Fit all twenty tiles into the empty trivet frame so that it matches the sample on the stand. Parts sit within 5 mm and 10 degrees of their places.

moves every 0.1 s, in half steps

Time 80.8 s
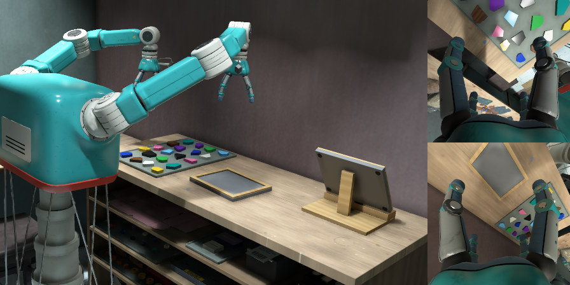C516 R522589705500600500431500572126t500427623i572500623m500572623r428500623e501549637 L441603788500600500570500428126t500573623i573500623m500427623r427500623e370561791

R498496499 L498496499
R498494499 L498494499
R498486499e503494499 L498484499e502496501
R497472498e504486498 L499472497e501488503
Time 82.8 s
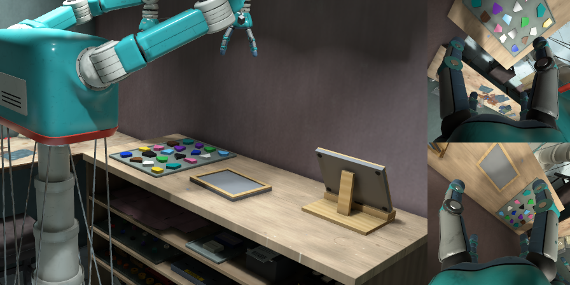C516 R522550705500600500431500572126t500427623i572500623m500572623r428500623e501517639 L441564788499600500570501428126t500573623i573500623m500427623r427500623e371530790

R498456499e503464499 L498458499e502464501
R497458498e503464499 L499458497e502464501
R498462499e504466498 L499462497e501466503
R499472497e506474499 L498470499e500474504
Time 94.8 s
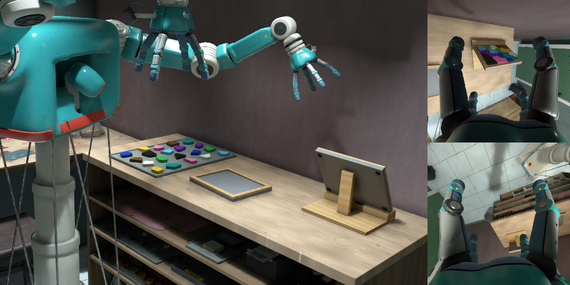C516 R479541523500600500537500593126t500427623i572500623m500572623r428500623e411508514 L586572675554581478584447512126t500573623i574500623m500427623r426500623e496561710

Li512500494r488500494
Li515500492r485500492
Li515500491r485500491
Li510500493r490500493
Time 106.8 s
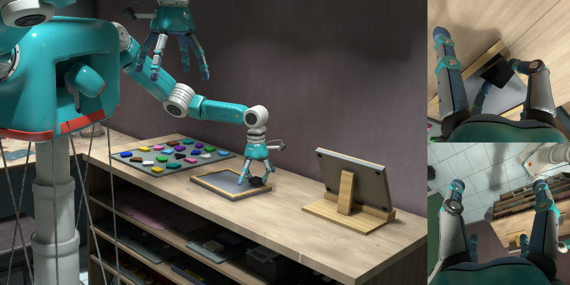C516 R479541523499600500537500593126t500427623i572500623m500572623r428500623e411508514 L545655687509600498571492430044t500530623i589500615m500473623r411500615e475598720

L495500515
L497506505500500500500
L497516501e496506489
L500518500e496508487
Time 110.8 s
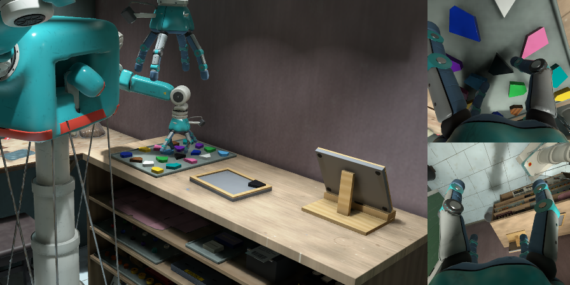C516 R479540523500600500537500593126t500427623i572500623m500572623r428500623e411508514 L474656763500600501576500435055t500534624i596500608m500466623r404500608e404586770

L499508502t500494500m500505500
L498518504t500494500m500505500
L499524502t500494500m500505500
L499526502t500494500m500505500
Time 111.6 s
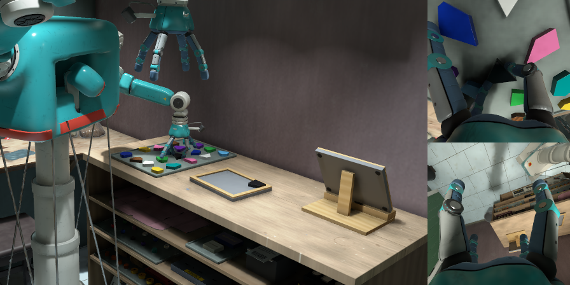C516 R479540523500600500537500593126t500427623i572500623m500572623r428500623e411508514 L474662763500600501576500435034t500522624i596500608m500474624r404500608e405588769

L497482501t500495497i496500503m500508497r504500503
L502468496i495500504r505500504
L516462481498502499500t500493497i495500504m500510496r505500504
L533462461t500493498i496500503r504500503e527506500
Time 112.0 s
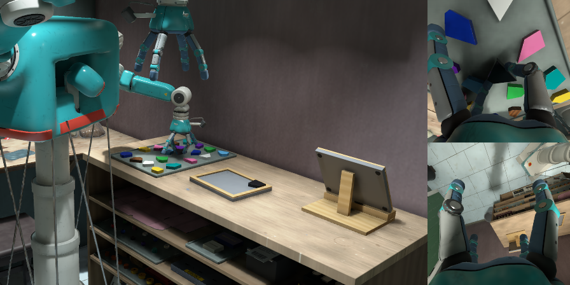C516 R479540523500600500537500593126t500427623i572500623m500572623r428500623e411508514 L477656760500600500576500435033t500522623i592500612m500475623r408500612e405587770

L553468435499504497500i495500503m500509497r505500503e549520491
L565474414499504497500e568528485
L574480405499504497500i497500503r503500503e582532479
L575484403499504497500e589534471
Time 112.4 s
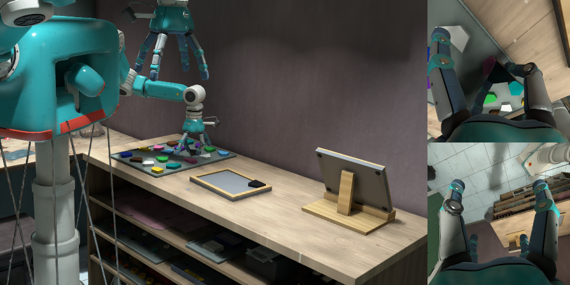C516 R479541523500600500537500593126t500427623i572500623m500572623r428500623e411508513 L491651742502600500574498432033t500522624i588500615m500475623r412500615e419592767

L574488405497504496500i498500502r502500502e589534462
L573490404496504498500i496500502r504500502e589532453
L573492403497504496500i498500501r502500501e590530445
L573494403499506497500i498500501r503500501e589526439
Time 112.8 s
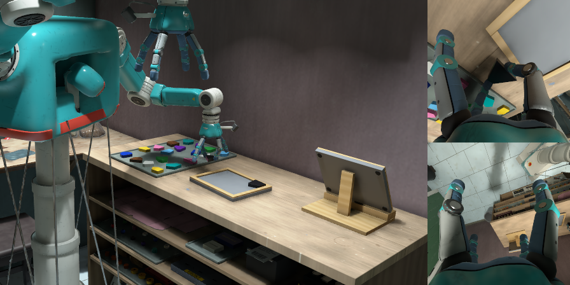C516 R479540523500600500537500593126t500427623i572500623m500572623r428500623e411508513 L507650721504600498572496430033t500522624i585500617m500475623r415500617e438599757

L573498404499506497500e585522433
L574498405497504496500e583516428
L573500404497504496500e579510423
L573502404499504497500i498500501r500500501e577506418
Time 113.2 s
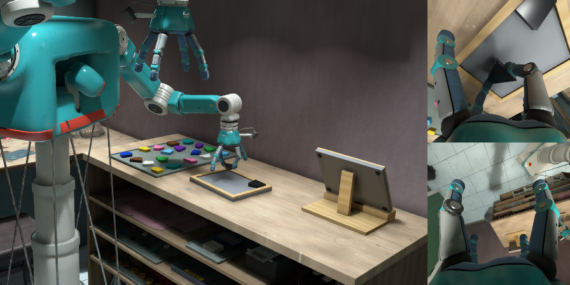C516 R479540523500600500537500593126t500427623i572500623m500572623r428500623e411508513 L523650701506600497569494428033t500522624i584500617m500475623r417500618e456602742

L573506404500504496500e573500413
L571510408498504495500e564494413
L555514427497504496500e547492428
L535516453
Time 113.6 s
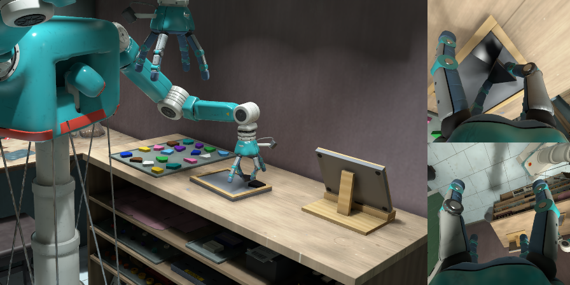C516 R479541523500600500537500593126t500427623i572500623m500572623r428500623e411508513 L537653683507600497567493426033t500522624i583500618m500475623r417500618e470601724

L516510477r499500499
L504502493
hold
Lr501500500
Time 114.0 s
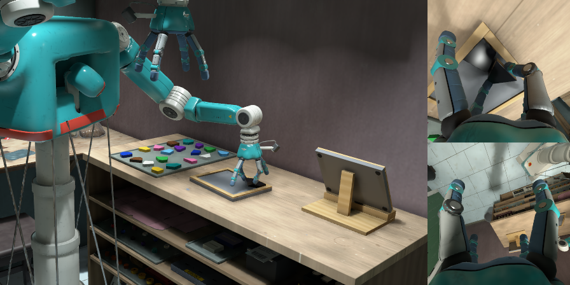C516 R479540523500600500537500593126t500427623i572500623m500572623r428500623e411508514 L539654681508600497567492426033t500522624i583500618m500475623r416500618e472601721

hold
hold
hold
hold
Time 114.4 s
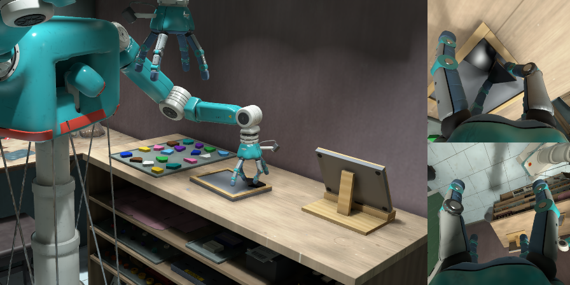C516 R479540523500600500537500593126t500427623i572500623m500572623r428500623e411508514 L539654681508600496567492426033t500522624i583500618m500475623r418500618e472601721

hold
L499504502503502499500
L499510502
L498518499
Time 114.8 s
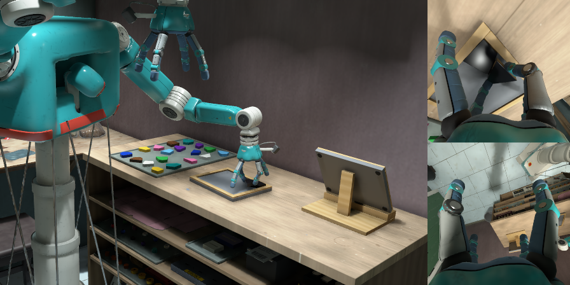C516 R479540523500600500537500593126t500427623i572500623m500572623r428500623e411508514 L539656682508600498566493425033t500522624i583500618m500475623r418500618e472601720

L498520499
L502512501
L506502501
hold
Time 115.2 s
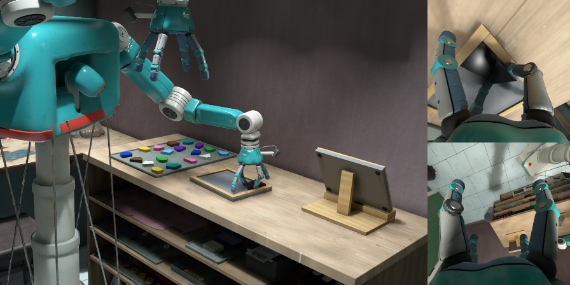C516 R479540523500600500537500593126t500427623i572500623m500572623r428500623e411508514 L540659681508600498566493425033t500522624i583500618m500475623r418500618e472601719

hold
hold
hold
hold
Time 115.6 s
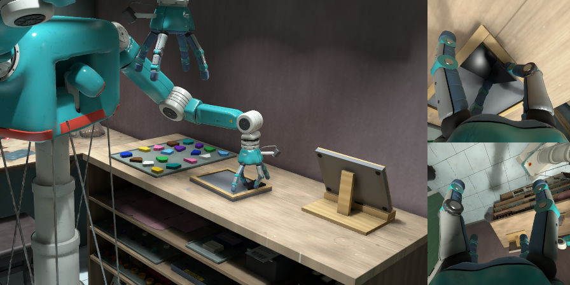C516 R479540523500600500537500593126t500427623i572500623m500572623r428500623e411508514 L540659681508600498566493425033t500522624i583500618m500475623r418500618e472601719

hold
Lt500496499m500505499
L499496502t500499500m500501500
L499494502t500501500m500499500
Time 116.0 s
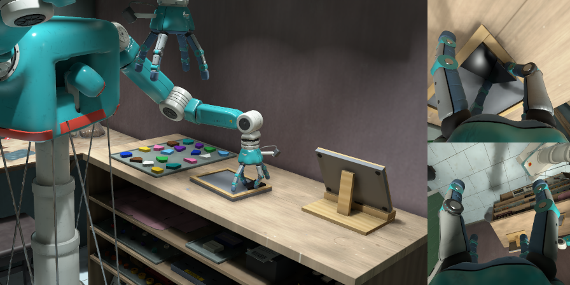C516 R479540523500600500537500593126t500427623i572500623m500572623r428500623e411508514 L540659682508600498566493425034t500522624i583500618m500475624r418500618e472601719

L499492502t500503500m500497500
L499482502t500504499m500496499
L496472504500498500500t500509499i503500498m500493499r497500498
L481468520500488500500t500510499i508500495m500493499r492500495
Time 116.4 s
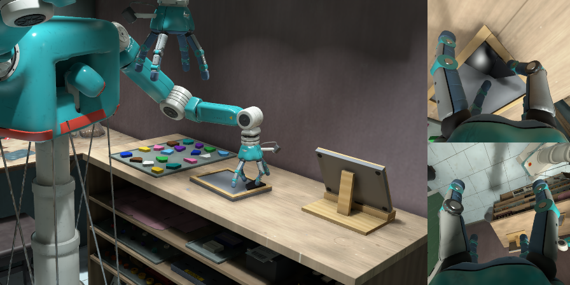C516 R479541523499600500537500593126t500427623i572500623m500572623r428500623e411508514 L539655682508600498567493427046t500529623i584500617m500470623r417500617e472600720

L464470540499474502500i510500493m500495500r489500493
L447476565496462503500t500503500i510500493r490500493
L434482583496456503500i507500495r493500495e440510580
L426486590498452504500e429508583
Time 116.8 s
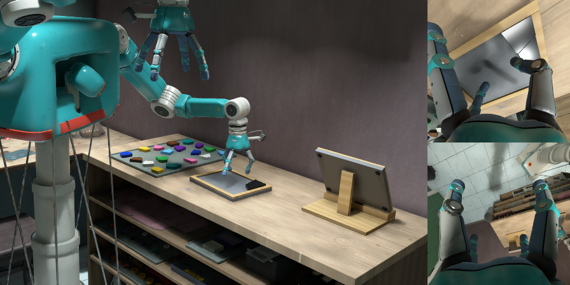C516 R479540523499600500537500593126t500427623i572500623m500572623r428500623e411508514 L527650697508600498585493449054t500534623i595500610m500466623r405500610e463603734

L424488589498450504500i502500498r498500498
L424492589498450504500
L426494590496452503500
L425496592498450504500r498500498e415490563
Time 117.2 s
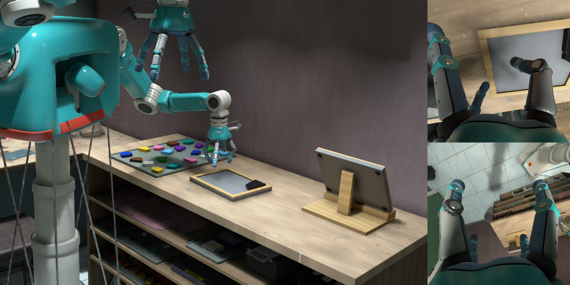C516 R479541523499600500537500593126t500427623i572500623m500572623r428500623e411508514 L511649716506600499598494484054t500534623i594500611m500466623r407500611e446604748

L423496591498450504500i502500498r498500498e416480561
L427496588498452504500i502500498r498500498e413484548
L427498588498452504500
L424500589498452504500i502500498r498500498
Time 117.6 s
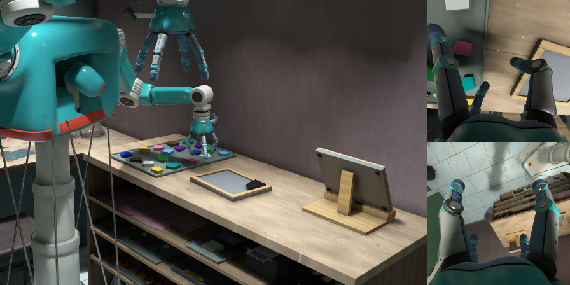C516 R479541523499600500537500593126t500427623i572500623m500572623r428500623e411508514 L495649735504600499598496520054t500534623i593500612m500466623r408500612e427600759

L423500591498452504500r496500496
L423502591499450502500i502500498
L426502590501450503500e413492504
L424502589501450503500i502500498e420492495
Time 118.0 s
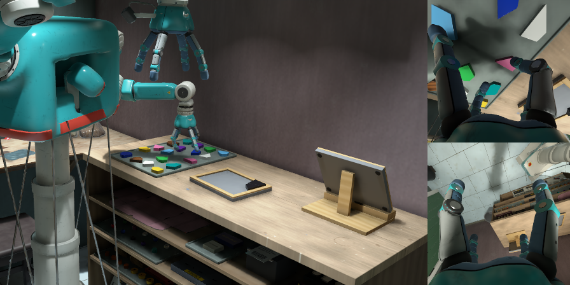C516 R479540523499600500537500593126t500427623i572500623m500572623r428500623e411508514 L479650755503600499584498554054t500534623i591500613m500466623r408500612e407598762

L424504589501452503500i502500498e425488494
L426506590501452503500e432486493
L426508590501452503500e442490491
L425510588501452503500
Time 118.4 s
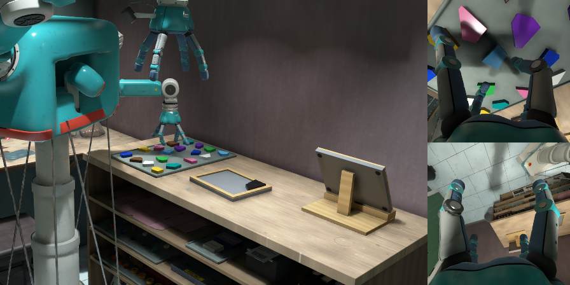C516 R479541523500600500537500593126t500427623i572500623m500572623r428500623e411508513 L463652774501600500559499581054t500534623i590500614m500466623r408500612e392595761

L428512585499452502500i504500497
L444516568500462500500
L460518545502474501500
L479510523502486501500i503500497
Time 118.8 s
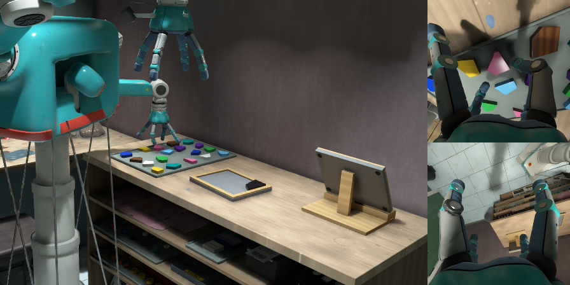C516 R479540523500600500537500593126t500427623i572500623m500572623r428500623e411508514 L452655787500600500537500593054t500534623i593500611m500466623r408500612e385594759

Li503500497
Li503500497
Li502500498
hold
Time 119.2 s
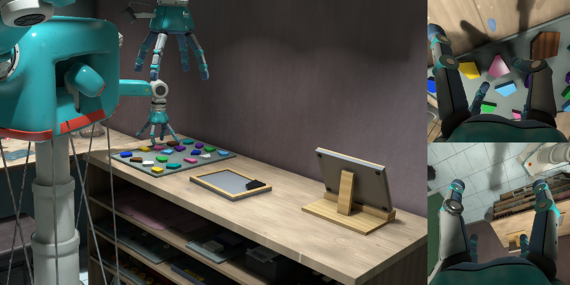C516 R479540523500600500537500593126t500427623i572500623m500572623r428500623e411508514 L452656787501600500536499593054t500534623i593500612m500466623r408500612e385594759

hold
L501500498i502500498
Li502500498
Li502500498
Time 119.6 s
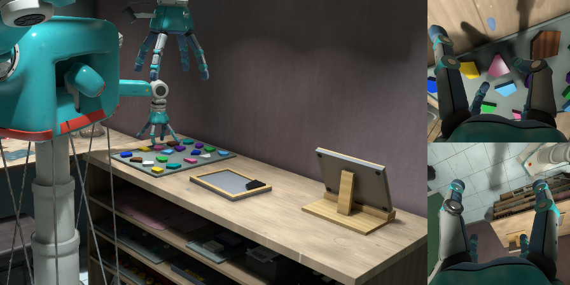C516 R479540523500600500537500593126t500427623i572500623m500572623r428500623e411508514 L452656787501600501536499593054t500534623i591500613m500466623r408500612e385594759

hold
hold
L499510497500498500500t500495500i506500495m500505500
L500522496
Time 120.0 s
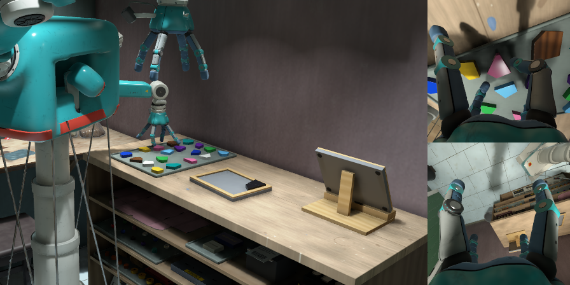C516 R479540523500600500537500593126t500427623i572500623m500572623r428500623e411508514 L452658786500600501535499594050t500532623i592500612m500468623r408500612e385595758

L499528497t500495500
L500526500t500495500m500505500
L500516500t500495500m500505500
Lt500495500m500505500
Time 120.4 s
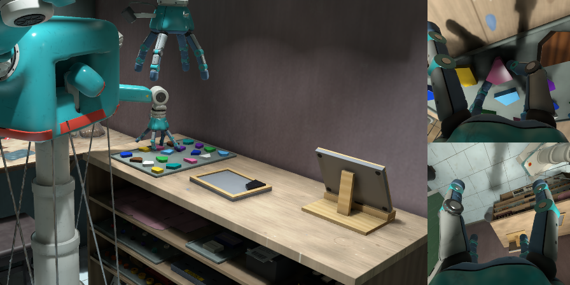C516 R479540523500600500537500593126t500427623i572500623m500572623r428500623e411508514 L452662786500600500535499594040t500526623i596500609m500473623r408500612e386597757

L498498499t500495500m500505500
L498494499t500499500m500501500
L497482501t500496498i499500501m500505498r497500498
L503468499500502500500i497500502m500506498r499500499
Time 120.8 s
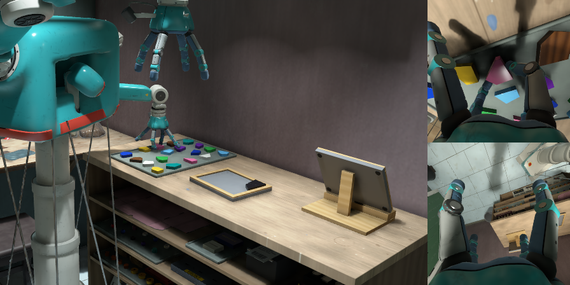C516 R479540523500600500537500593126t500427623i572500623m500572623r428500623e411508514 L452660786501600501535499594036t500524623i596500609m500475623r407500611e385596757

L517462484500510500500t500495498i496500503m500507498r501500500
L534464463498522499500i497500503r502500501e513498506
L555470440497532496500i495500504r504500503
L572476424498540495500i495500504m500507498r504500503
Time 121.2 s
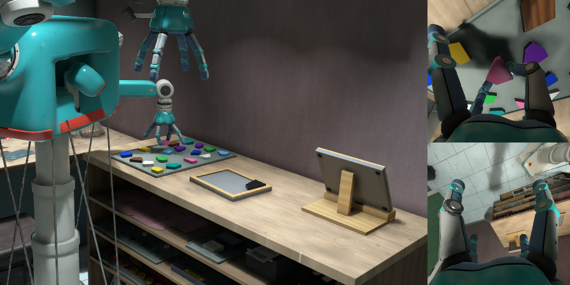C516 R479540523500600500537500593126t500427623i572500623m500572623r428500623e411508513 L461653776502600500552499585035t500524623i591500613m500475623r410500613e388595759

L577482418500542496500
L578484416498542495500r504500503
L579486414498544495500i498500501
L578490416500544496500r503500502e569518501
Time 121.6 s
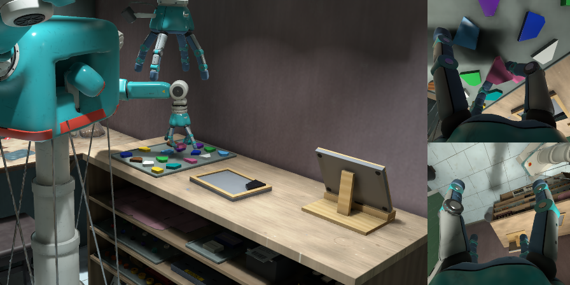C516 R479540523500600500537500593126t500427623i572500623m500572623r428500623e411508513 L478650758505600498577497564035t500524623i587500616m500475623r414500616e400597761

L578492416501542494500t500495499i498500501e576520496
L578492416499542493500e577516494
L579492414501542494500i498500501m500508497r501500501e583514490
L578494416501542494500t500495498e586512485
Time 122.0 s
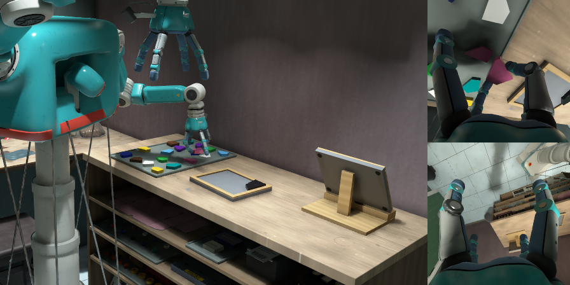C516 R479540523500600500537500593126t500427623i572500623m500572623r428500623e411508513 L495649740509600497593493537035t500524624i585500617m500475623r415500617e417601760

L578496416501544494500i498500501r501500501e587510479
L576496415502542492500r501500500e586508471
L576498415502542492500e587506465
L576498415502542492500e587504461
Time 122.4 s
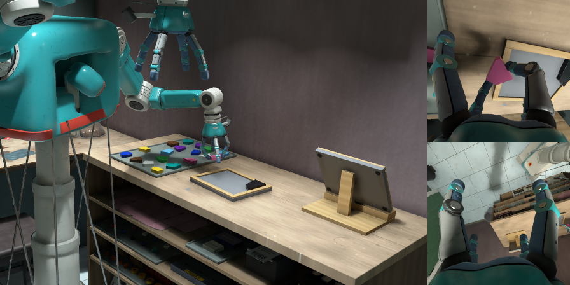C516 R479540523500600500537500593126t500427623i572500623m500572623r428500623e411508513 L512649722512599495599488506035t500524623i584500617m500475623r416500618e436603754

L579500414504542493500i499500501r501500500e586502454
L578502416504542493500e584500448
L576506415504542493500e580498444
L572510420504540491500e572496440
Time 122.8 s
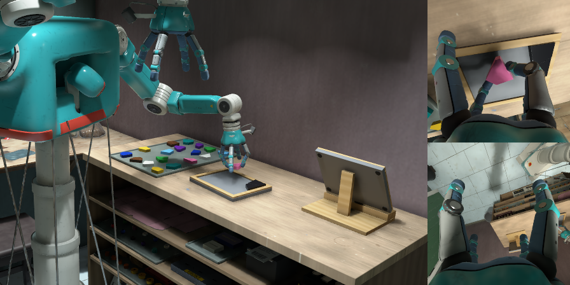C516 R479541523500600500537500593126t500427623i572500623m500572623r428500623e411508513 L529651703516599494595483475035t500524623i583500618m500475623r418500618e455603743

L557512435504534493500e553496448
L538514454503524495500
L518510478500512496500
L504500496499504497500
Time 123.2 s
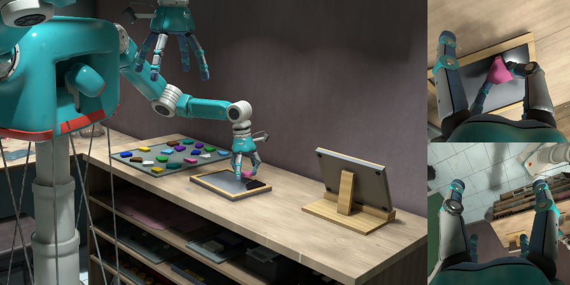C516 R479541523500600500537500593126t500427623i572500623m500572623r428500623e411508514 L537654695518598493590481460035t500524623i583500618m500475623r418500618e463602734

hold
hold
hold
hold
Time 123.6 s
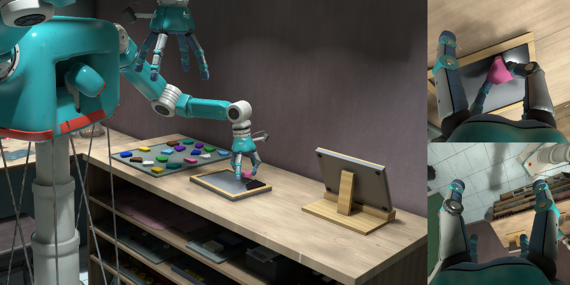C516 R479541523500600500537500593126t500427623i572500623m500572623r428500623e411508514 L537653695518598493590481460035t500524623i583500618m500475623r418500618e463602735

L497498501
hold
hold
hold
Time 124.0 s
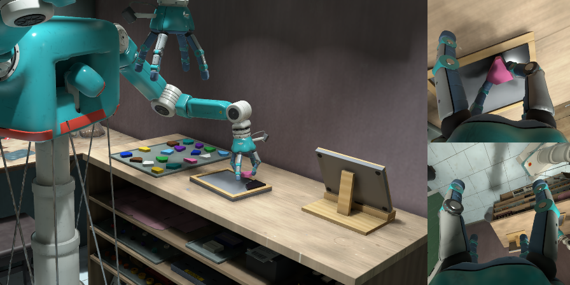C516 R479540523500600500537500593126t500427623i572500623m500572623r428500623e411508514 L536654695518598493590481460035t500524623i583500618m500475623r418500618e463602735

L496504500501500498500
L496512498502502496500
L496518498
L497520501
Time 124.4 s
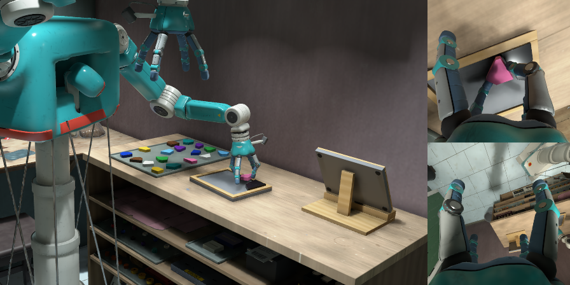C516 R479540523500600500537500593126t500427623i572500623m500572623r428500623e411508514 L536657695519598493589480459035t500524623i583500618m500475623r418500618e462603734

L498512499
L502502496
hold
hold
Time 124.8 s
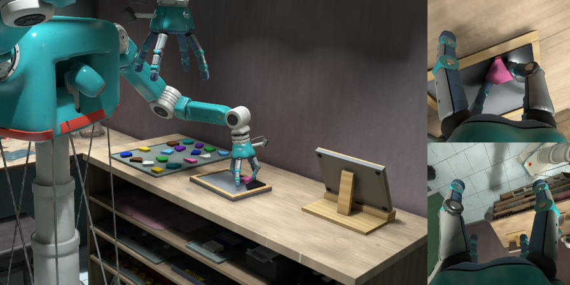C516 R479540523500600500537500593126t500427623i572500623m500572623r428500623e411508514 L537658694519598493589480459035t500524623i583500618m500475623r418500618e463603733

hold
Lt500497499m500504499
Lt500501500m500501500
L497494501t500502500m500498500
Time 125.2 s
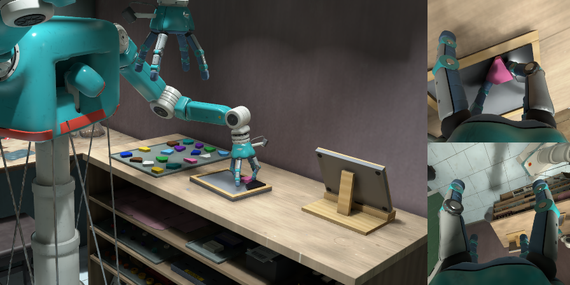C516 R479540523500600500537500593126t500427623i572500623m500572623r428500623e411508514 L536658694519598493589480459037t500525624i583500618m500475623r418500618e463603733

L499492502t500503500m500497500
L499482502t500503500m500496500
L497472505500498500500t500508500i504500498m500492500r496500498
L488468523497490501500i508500494r491500495
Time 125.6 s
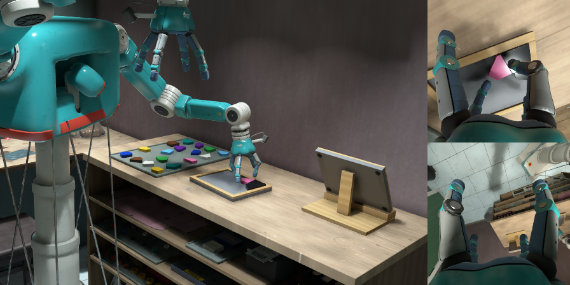C516 R479541523500600500537500593126t500427623i572500623m500572623r428500623e411508514 L536654695520598493589479460048t500531624i585500617m500469623r416500617e463602735

L478470547496480504500i510500493r490500493
L469474580496470507500i508500494m500498500r492500494
L461482599496464509500i506500495r496500496e453494553
L456488610497462510500i503500497e447494552
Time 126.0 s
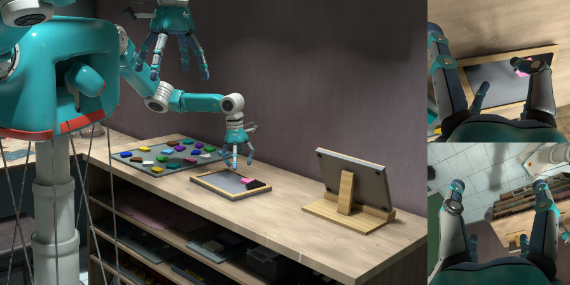C516 R479540523499600500537500593126t500427623i572500623m500572623r428500623e411508514 L529650713516599494597484483054t500534624i594500611m500466623r409500613e456601744

L453490611497462510500i502500498e447492552
L456492610498462508500i502500498e447490547
L456494610498460508500i502500498
L456498610498460508500i502500498
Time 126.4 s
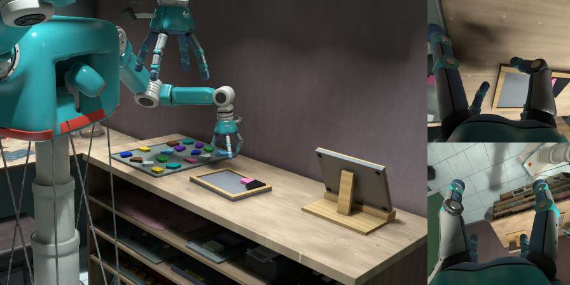C516 R479540523499600500537500593126t500427623i572500623m500572623r428500623e411508514 L521649734511599496599489508054t500534624i593500612m500466623r409500613e444599755

L455500612500460509500i502500498
L456500610501462507500i502500498
L457500608501462507500
L456502610501460507500i502500498e465490521
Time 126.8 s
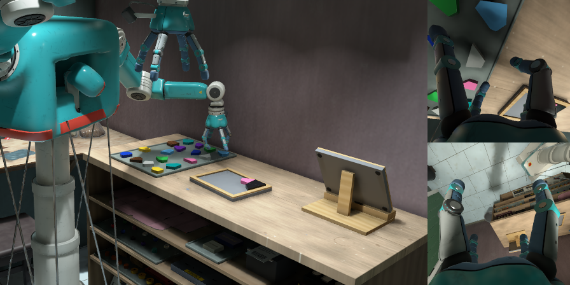C516 R479540523500600500537500593126t500427623i572500623m500572623r428500623e411508514 L510649760506600499592495540054t500534624i591500613m500466623r409500613e435595762

L454504609501460507500e471490517
L454508609501460507500e477488515
L456508610504460506500e484484514
L457512608504462506500i504500497e492486512
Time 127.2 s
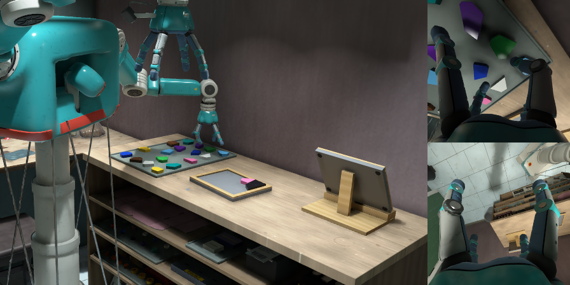C516 R479540523500600500537500593126t500427623i572500623m500572623r428500623e411508514 L501651784501600501576499565054t500534624i590500614m500466623r409500613e430592765

L457514604504462506500
L466518581503468504500
L476518557503478504500i503500497
L488512528503490504500i503500497
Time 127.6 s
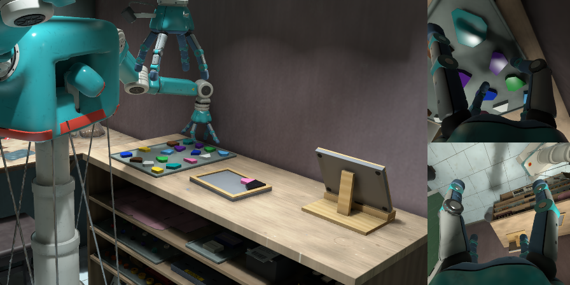C516 R479540523500600500537500593126t500427623i572500623m500572623r428500623e411508514 L495655800498600502561500580054t500534624i593500611m500466623r409500613e431590767

Li503500497
hold
L498498499
hold
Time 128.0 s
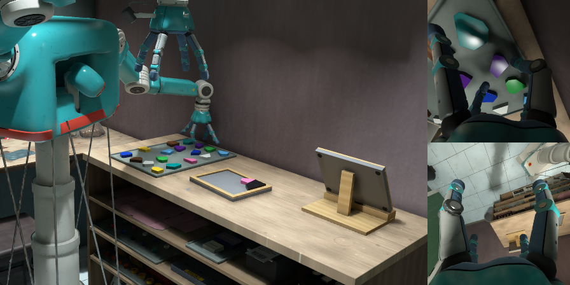C516 R479540523500600500537500593126t500427623i572500623m500572623r428500623e411508514 L494656800497600502561500580054t500534624i593500611m500466623r409500613e432590767

hold
hold
L500500500
hold
